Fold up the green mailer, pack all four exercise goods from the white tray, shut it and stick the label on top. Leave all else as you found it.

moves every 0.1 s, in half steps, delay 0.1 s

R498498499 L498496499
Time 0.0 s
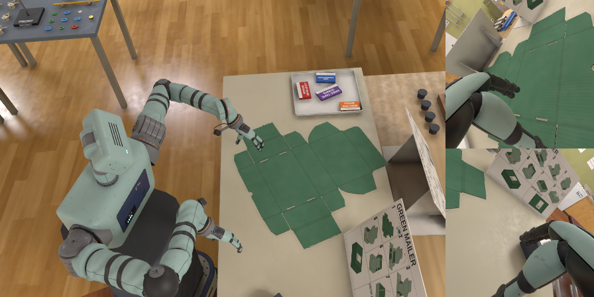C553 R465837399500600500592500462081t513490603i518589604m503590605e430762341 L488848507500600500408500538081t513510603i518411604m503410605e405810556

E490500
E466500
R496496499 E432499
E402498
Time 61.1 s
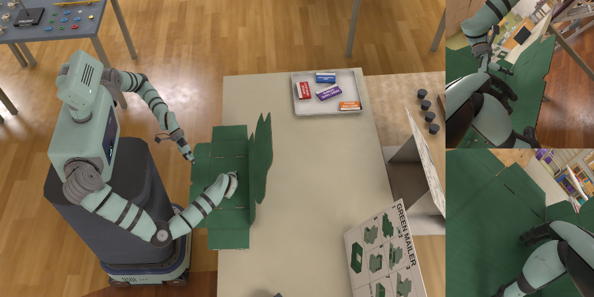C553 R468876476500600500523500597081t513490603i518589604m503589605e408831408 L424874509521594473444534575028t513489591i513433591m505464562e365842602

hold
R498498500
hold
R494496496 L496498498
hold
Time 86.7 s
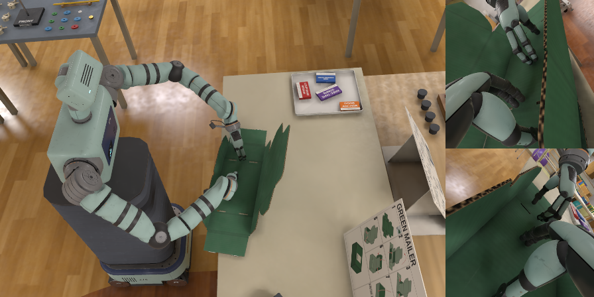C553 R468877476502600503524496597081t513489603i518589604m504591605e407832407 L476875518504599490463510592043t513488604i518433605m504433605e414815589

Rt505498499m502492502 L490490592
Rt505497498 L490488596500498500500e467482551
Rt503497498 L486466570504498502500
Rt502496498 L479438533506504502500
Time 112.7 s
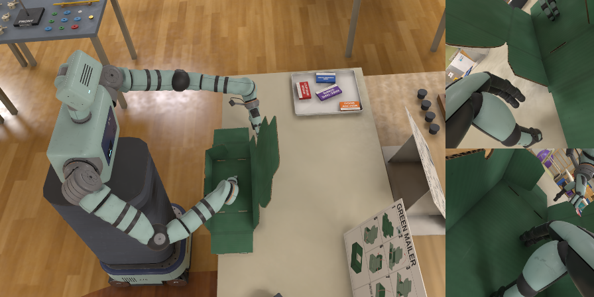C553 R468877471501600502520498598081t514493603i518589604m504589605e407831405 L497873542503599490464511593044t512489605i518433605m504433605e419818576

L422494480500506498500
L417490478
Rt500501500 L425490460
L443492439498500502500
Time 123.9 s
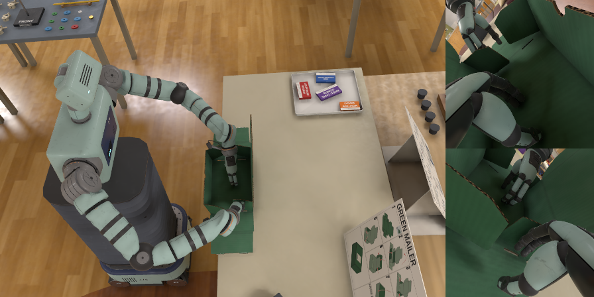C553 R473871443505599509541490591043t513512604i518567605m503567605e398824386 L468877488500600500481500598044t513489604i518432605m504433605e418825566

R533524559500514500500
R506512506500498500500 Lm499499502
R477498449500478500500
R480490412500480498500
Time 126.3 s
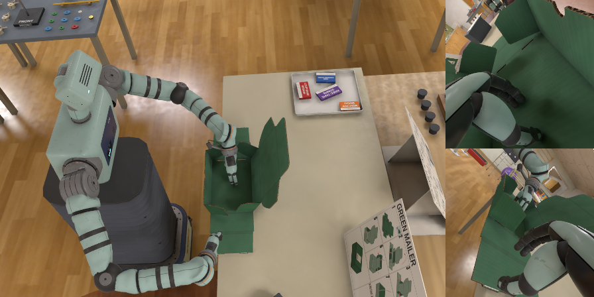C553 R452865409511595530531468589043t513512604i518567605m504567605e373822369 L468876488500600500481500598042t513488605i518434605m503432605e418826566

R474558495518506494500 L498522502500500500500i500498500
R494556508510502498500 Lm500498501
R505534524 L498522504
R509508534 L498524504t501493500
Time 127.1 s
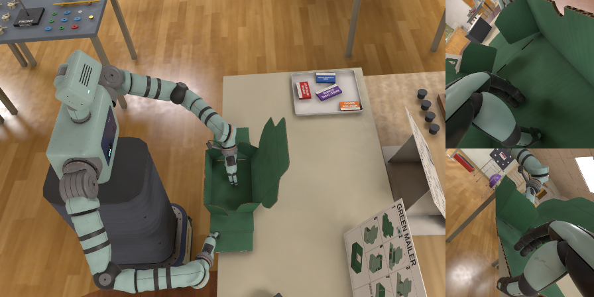C553 R450875415515591539532459585045t513510604i518567605m504567605e368832374 L468877488500600500481500598043t513488604i518434605m503432605e418826566

R525434525480488506500t499503501
R529426535476484509500
R529426545476484509500t499503501
R529428551480486506500t499504500
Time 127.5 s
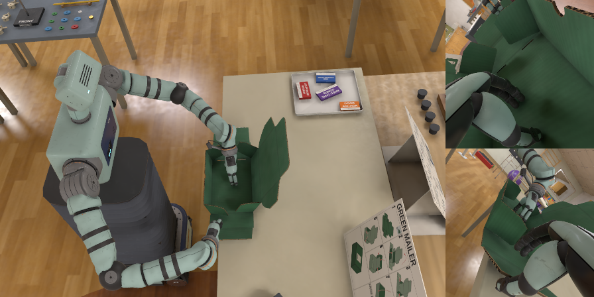C553 R454860421507597525525474593045t513509605i518567605m504567605e377822370 L468877488500600500481500598044t513489604i518432605m503433605e418826566

R525434559484490504500t499504500
R524442567488492502500 Lm500498502
R522452576492494502500 Li500500501
R522464580
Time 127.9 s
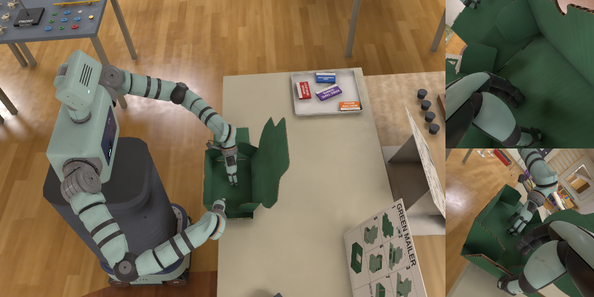C553 R460847434503599514519486597043t513512605i518567605m504567605e391813373 L468877488500600500481500598044t513489604i518431605m503433605e418826566

R522474580500496500500 Li499501501
R520480572502494500500
R511488544 Lm500497501
R504496514 Li500501500
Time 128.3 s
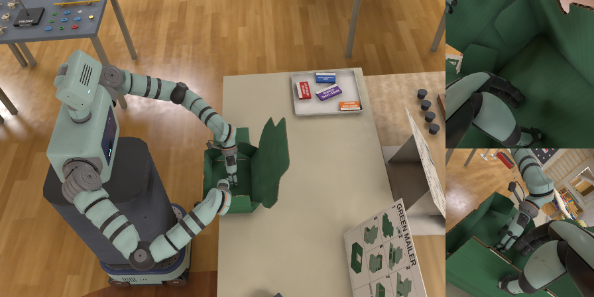C553 R464842450502599513515486598043t513512605i518567605m504567605e402812381 L468876488500600499481501598044t513489604i518431606m503433606e418826566

Rt500502499 Li500502499
hold
Rt500501499
hold
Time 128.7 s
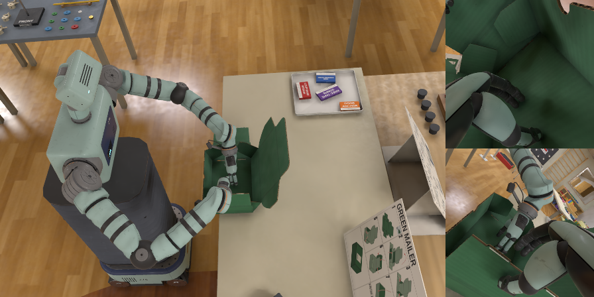C553 R464842451502599514515486598042t513512604i518567605m504567605e403812382 L468877488500600500481500598043t513488604i518432605m503433605e418826566

Li500502500
R502500502
Lt500494500
hold
R502498500
Lm501498502
R496486482t499495500i500506500m500506500
R487466446t499487500i500511500m500511500
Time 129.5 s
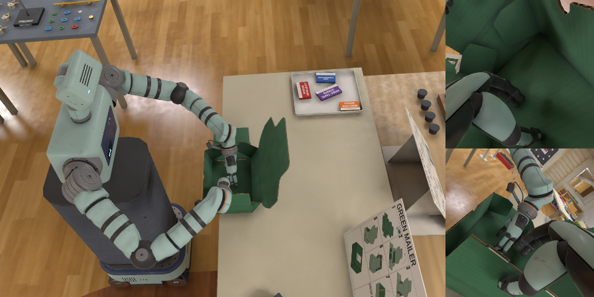C553 R464842451502599514515486598043t513512604i518567605m504567605e403812382 L468877488500600500481500598043t513488604i518432605m503433605e418826566

R484464418t500479499i500516500m500516500 Li500502500
R490480404t501481498m500515500
R498496400i500507500 Lm500497501
R502504400t501497500i500505500 L496526504
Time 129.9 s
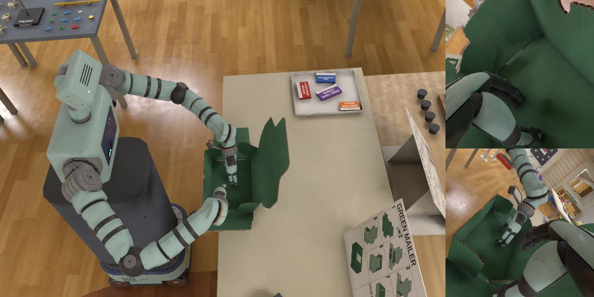C553 R461836435503599514516486598075t512494604i518582605m504582605e396807374 L468877488500600500480500598043t513488605i518433605m504433605e418826566

R504512400t500501501
R504516400
R506530406500498500500t500502501
R508552418502496500500 Li500501500
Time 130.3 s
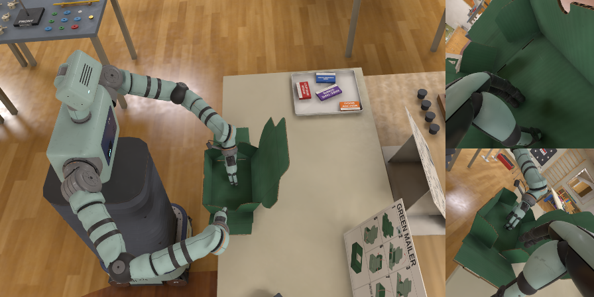C553 R461838412502599515515485598081t513491604i518587605m504587605e390805369 L468877488500600500480500598043t513488605i518433605m504433605e418826566

R511572438502496500500
R511586462502496500500
R510584496 Lt499494500
R507568534498502500500 Lm500497502
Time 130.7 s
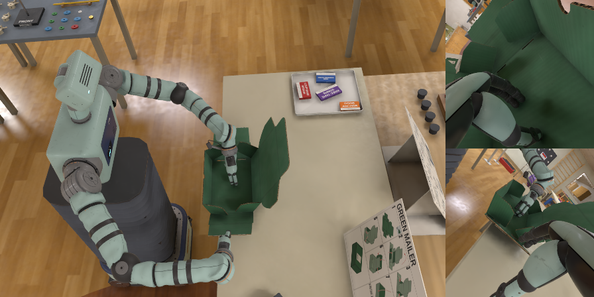C553 R463853398502598518512482598081t513492604i518587605m504587605e391811372 L468877488500600500480500598043t513488605i518433605m504433605e418826566

R503546558
R502520568498504500500
R498506570500510500500e488510496 Li500500501
R490498568500516500500
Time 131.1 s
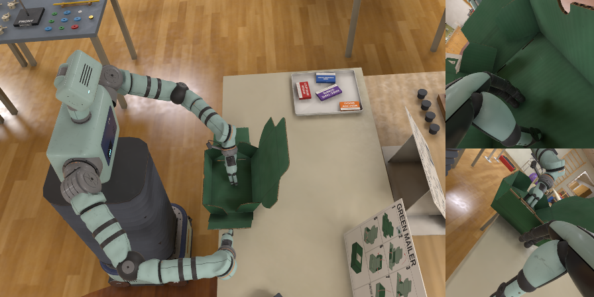C553 R464863409502599517514483598081t513492604i518587605m504587605e391818376 L468877488500600500480500598043t513489605i518434605m503433605e418826566

R482496564500524500500
R476494565500528500500
R473490563500530500500m499501500 Li500499500
R473484561498534502500 Lm500497501
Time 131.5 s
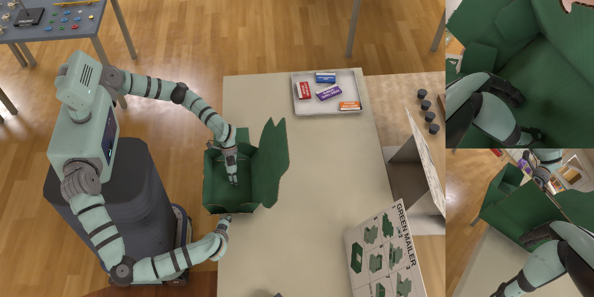C553 R460863423505599515530484594081t513492604i518587605m504587605e385819372 L468876488500600499480501598043t513488605i517434606m503433606e418826566

R471478555496534502500 Lt499495499
R469474547496534502500
R469472541496534504500m501500500
R469470537498534504500 L498524504i501499500
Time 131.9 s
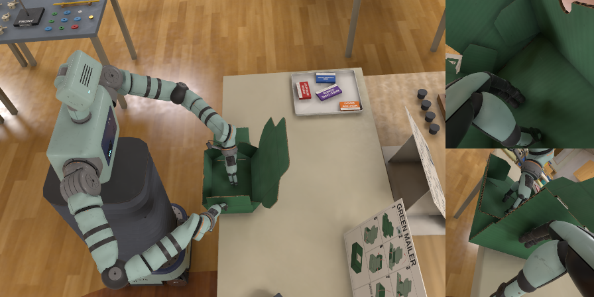C553 R454859435507599510554487583081t513492604i517585605m503587605e381815368 L468877488500600499480501598043t513488604i517433605m503433605e418826566

R469474539502534500500i501503499
R469478549506532494500
R473486559508528490500i502505499
R482500564512522488500 Lt499494501i501498500
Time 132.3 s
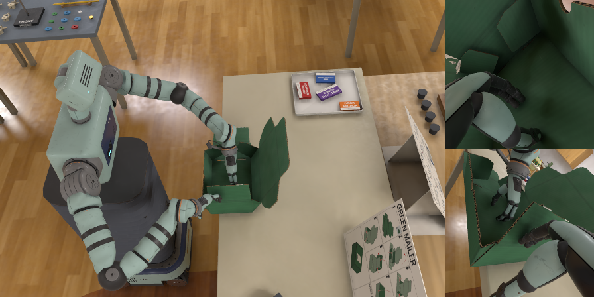C553 R447853444511599509574486566081t513492604i516584606m504587605e379815368 L468877488500600499480501598043t513489604i518433605m504433605e418826566

R485516562512518486500i503506498 L496524504
R485528556512518484500i504504499
R485528534510522486500 Li500499500
R488520502506528490500i504503499
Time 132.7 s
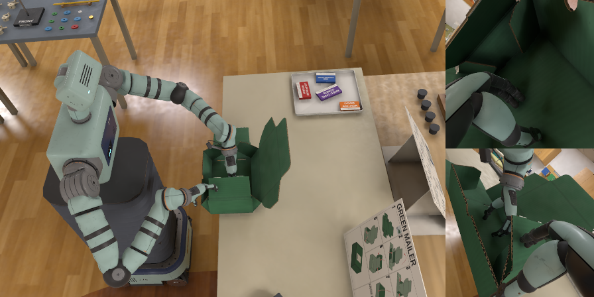C553 R443855457524596515581472551081t513492604i516587605m504587605e375832376 L468876488500600500480500598043t513488605i518432605m503433605e418826566

R492512484502532494500i504500500 Lt499495500
R493508478500534498500
R498506482498528502500i500496502 Lt500496500i499500500
Ri499496502
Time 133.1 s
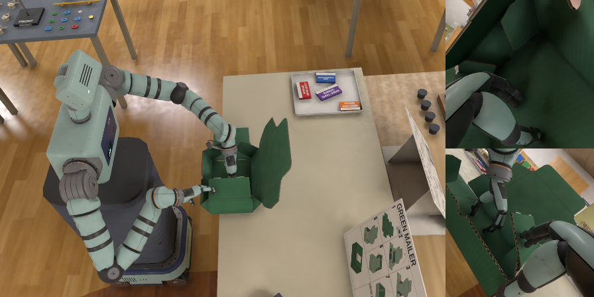C553 R441857455533593512589464530081t513492604i521591603m504587605e365843383 L468876489500600500480500598043t512488605i518432605m503432605e418826566

R502506496496504502500i498495502 L498526502i499501500
R502508498 Lt500497499
Ri498494502 L498524504i500501500m501498501
hold
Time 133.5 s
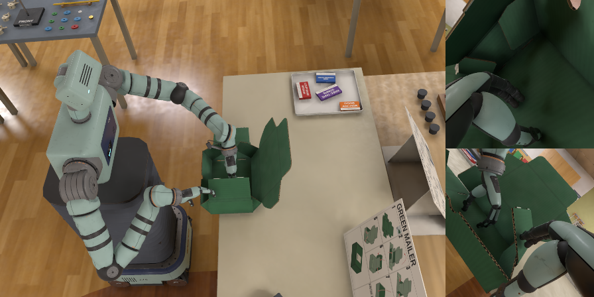C553 R441857454534593509590464524081t513492604i519590604m504587605e364845386 L468877488500600500481500598043t512488605i517432605m503432605e418826566

R504506498500506500500i499493502 Lt500497500m501499502
R506502494502518492500i499493502
R510500492502524486500 Li500502500
R516500496500520488500
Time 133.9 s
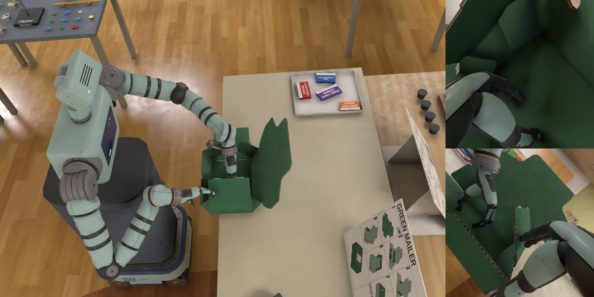C553 R441856453539592508590461518081t513492604i518586605m504587605e362848388 L468877488500600499481501598044t513488604i518432605m503433605e418826566

R522502497500514490500
R528504499500510492500
R524502501i500501500
R512500502498502498500i501502500
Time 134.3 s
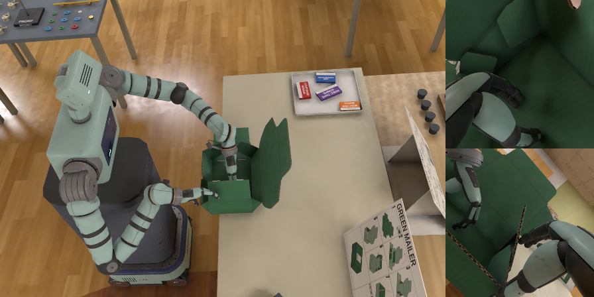C553 R446856452548588504588452507080t513492604i517582606m504587605e360852394 L468877488500600499480501598043t513489604i518433605m503433605e418826566

Ri501503499 Lt500496501i500501501
Ri501503499
Ri501504499
R502500498500504500500
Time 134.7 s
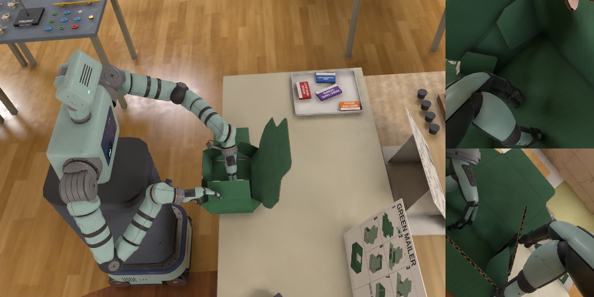C553 R447856452549587503587451506081t513492604i517583606m504587605e361852395 L468876488500600499480501598043t513488605i518433606m504433606e418826566

R504500494500512500500i501505498 Lm500498501
R504500492500518502500i501504499
R506500494500516502500 Li500500499
R510500498500508500500i501503499 Lt500497500
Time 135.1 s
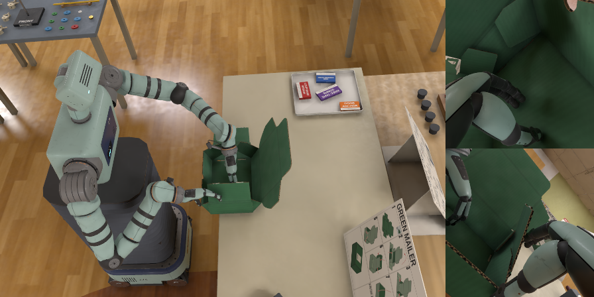C553 R448856451548588499588452498081t513492604i517587605m504587605e360854399 L468876488500600499480501598043t513488605i518433606m503433606e418826566

R514498500498504500500
R514498500
R514498502500500500500i501501500
R514498502 Lt500498499
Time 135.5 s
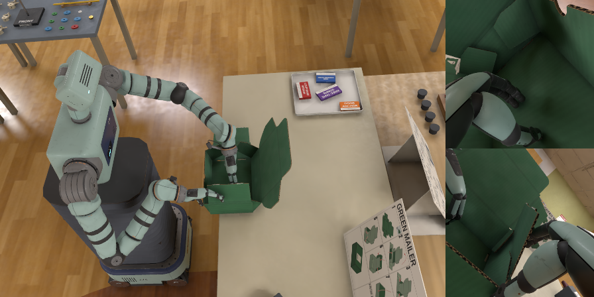C553 R450856451548588497587452495081t513491604i518588605m504587605e361856402 L468876488500600500481500598043t513488605i518433605m503433605e418826566

R514498502i501500500
R514498502
R512498502
R512500502500498500500i501500500
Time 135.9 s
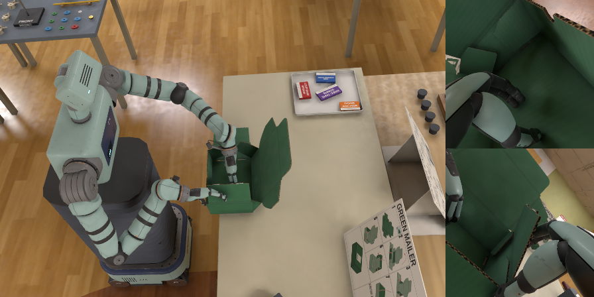C553 R453856451548587497587451495081t513491604i518588605m504587605e363855402 L468877488500600499481501598043t513489604i518433605m503433605e418826566

R512500502i501500500 Lt500497501i500499501
R510498500
Rt500502501i501500500
R504500502i501500500 Lm501498501
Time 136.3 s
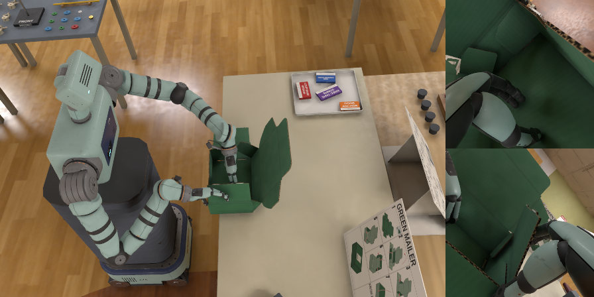C553 R454856451549587498587451496081t513491604i518587605m504587605e365855402 L468877488500600499481501598043t513488604i518433606m503433605e418826566

hold
Rt500503501
hold
R502500502500494502500 Lt500498500i500498500
R502500506500482504500t500503501e513480466
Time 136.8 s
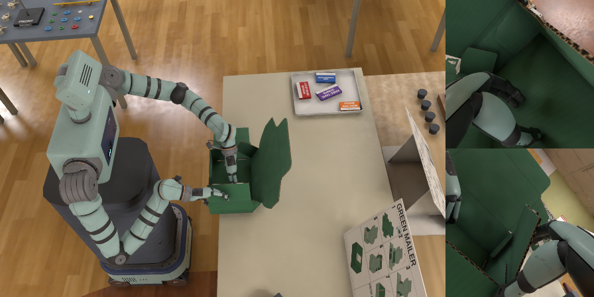C553 R455856451549587498587451496081t512491604i518587605m504587605e365855402 L468876488500600499480501598043t513488604i518433606m503432605e418826566

R504502510500474506500
R504502510500472508500t501503501 Lt500499500
R504502510498472512500
R506504512496474514500 Lm500499501
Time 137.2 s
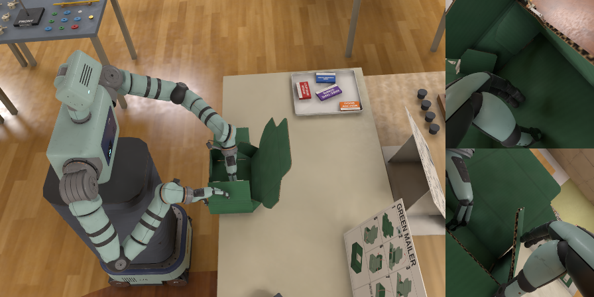C553 R455856452545589505589455510081t512491604i517587605m504587605e368850394 L468877488500600499480501598043t513488604i518433605m504433605e418826566

R504504510498480512500 Li500498500
R502502508t500504501 Lt500498501
Ri504499501 Li500497500
hold
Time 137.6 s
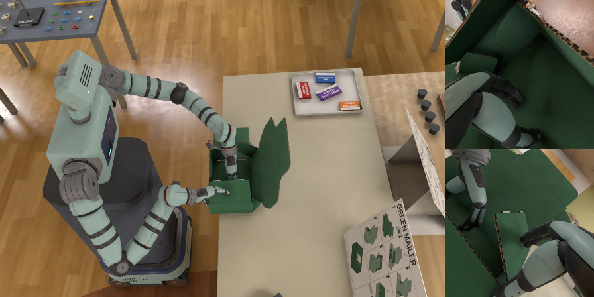C553 R455857454537592509590462522081t513491604i516588605m504587605e373845389 L468877488500600499481501598043t513489604i518434605m503433605e418826566

Ri505499501 Lm501498501
L498504504t500499500i499500500m500500501
L500464506t501486498i500509499m500504499
Rt500504501i504498501 L510428514498504502500t502474493i500518497m500509498
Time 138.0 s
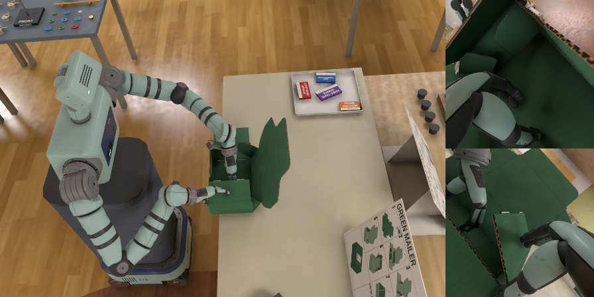C553 R455857454537592509590462522081t513491604i517588605m504587605e373846389 L468876489500600501481499598043t512488605i518432605m503433605e418826566

R496498502 L525418527500508502500t503467488i500523494m500513496
Ri501495502 L535426535500512502500t499508501i500496501m500500501
Rt499501500 L525454525
Ri500495502 Lt498523506
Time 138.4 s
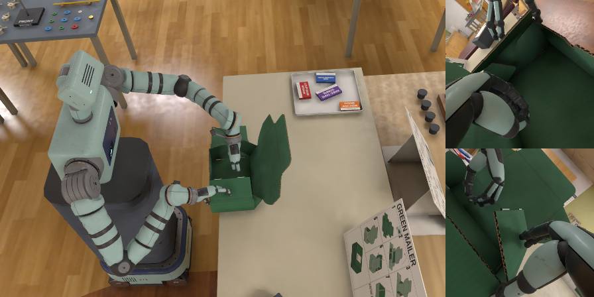C553 R456857454537592510590462522081t514494605i520589604m504587605e373846389 L473861494499600500486500599003t514462598i517451602m503443603e423817569

Rt499500500i500494502
R498496500500500500500t498499500i499494502 L498496500
Ri499494502
Rt498500499i499494502 L498498502
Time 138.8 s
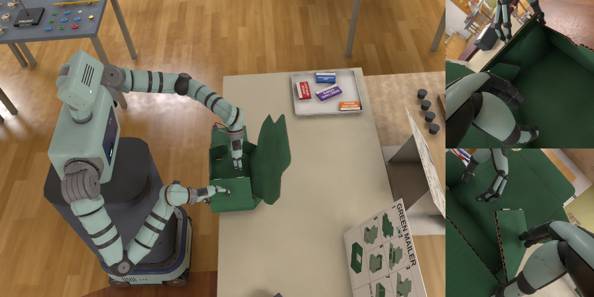C553 R456856454537592510590461522081t513493604i520588605m504587605e373846389 L475859495498600500487500599036t512485604i518436605m503437605e423816569

Rt499500499
hold
Ri499495501
hold
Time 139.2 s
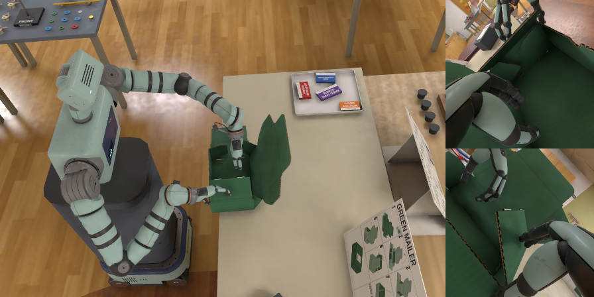C553 R456856454537592510590461522081t512492603i518587605m504587605e373846389 L475859495498600500487500599036t512485604i518436605m503437605e423816569

Rt500499501 L508482510500504500500
L523462523498508502500
L529456537498510502500
Ri501497501 L529462549500508502500
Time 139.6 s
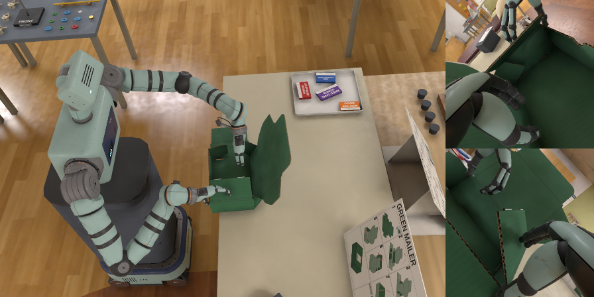C553 R456856454537592510590461522081t512491604i517586605m504587605e373845389 L478854498497600499491500600036t512485604i518436605m503437605e424813569

L519476558500506502500
L507494558500502500500
R498500502 L501502560
L501504558
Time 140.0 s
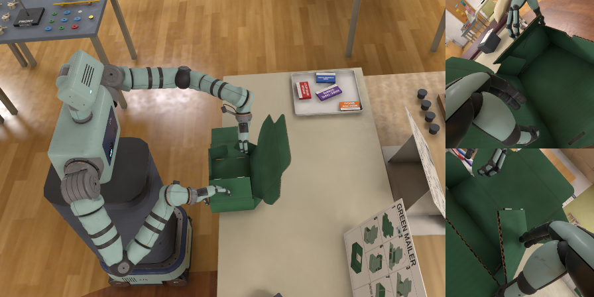C553 R456856454537592510590461522081t512491604i517586605m504587605e372845389 L482851511497600499494500600036t512485604i518436605m503437605e424810573

L501502540
L498500518
Ri501497501
hold
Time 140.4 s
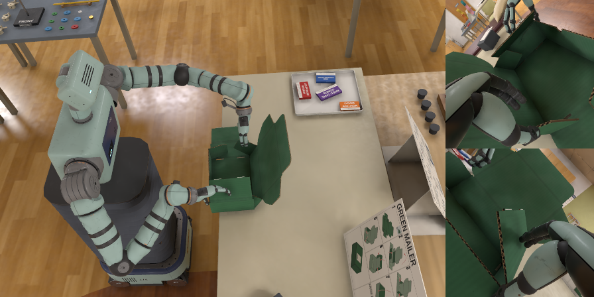C553 R456856454537592510590461522081t512491604i517586605m504587605e372846389 L482851518497600499494500600036t512485604i518436605m503437605e422810578

hold
hold
L492514512500496500500
L487532522500494500500
Ri501498500 L490540516500496498500
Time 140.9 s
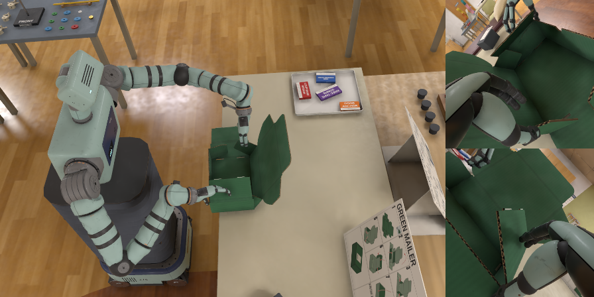C553 R456856454537592510590461522081t512491604i518586605m504587605e372846389 L482853519497600500493500600036t512485604i518436605m503437605e422811579

L496542506
L498526502
Ri501496501
Ri501495501
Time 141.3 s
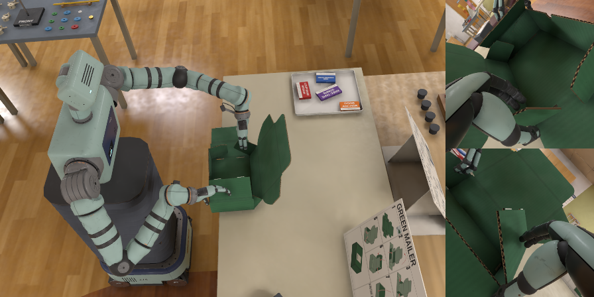C553 R456856454537592510590461522081t512491604i518587604m504587605e372846389 L481861521497600500491500600036t512485604i518436605m503437605e419816580

Ri501494502
Ri501492502 L498498500t500497500i500503500m500503500
Ri500491502 L498498498t500495500i500505500m500505500
Ri500491502 L498496496i500505500m500506500
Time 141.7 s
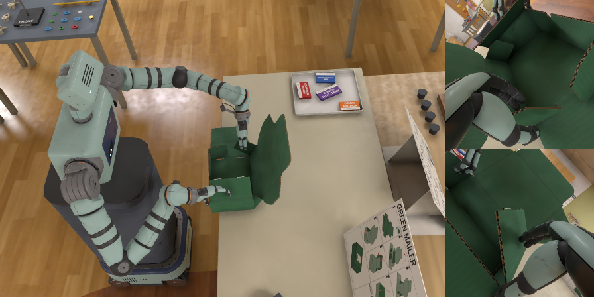C553 R456856454538592510590461522081t512491604i518586605m504587605e372846389 L481861521497600500491500600034t512484604i518437605m503438606e419816580

Ri500490502 L496496496t500496500i500505500m500506500
L496496496t500496500i500505500m500506500
Ri500490502 L498498496500498500500i500505500m500506500
Ri501490502 L498498496t500497500i500505500m500506500
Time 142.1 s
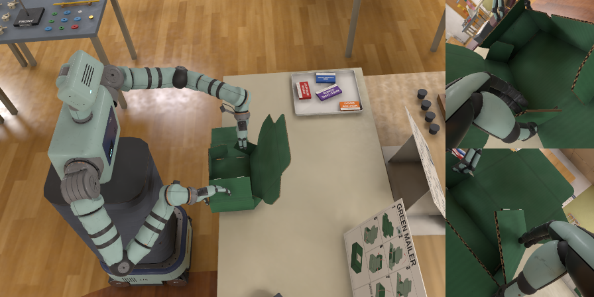C553 R456856454538592510589461522081t512491604i517583606m504587605e373846389 L481861520497600500491500600022t512479604i518444605m503445606e419816579

Ri501490502 L496496496t500496500i500506500m500506500
L496496496i500506500m500506500
Lt500496501i500506500m500506500
L498496496t500496500i500506499m500506499
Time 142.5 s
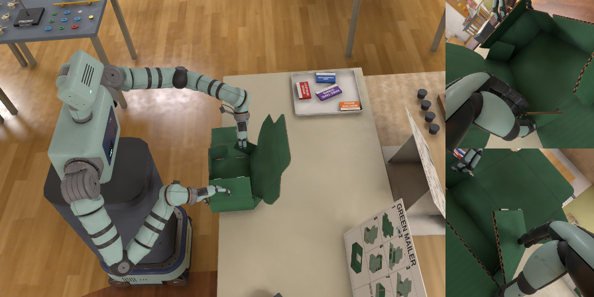C553 R456856454538592510589461522080t512491604i517581606m504587605e372846389 L480861519497600500490500600012t513476604i518450606m503452606e419816579

L498496496t500495500i500506500m500505500
L496498496502500498500t500494500i500506500
L486502494502500488500t501493498i500503499m500502499
L476508493501500476500t502481492i499510494m501506495
